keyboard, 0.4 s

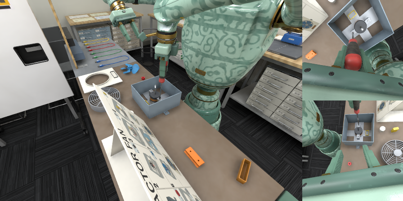R -87 213 691, 46 76 -45, -70 1 -72, 50. L 49 291 503, -1 100 0, 33 0 94, 29. Base. Camera 491, -1 67 74, 100 1 0

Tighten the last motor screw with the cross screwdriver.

L> a3 s5 k1 e36 x10
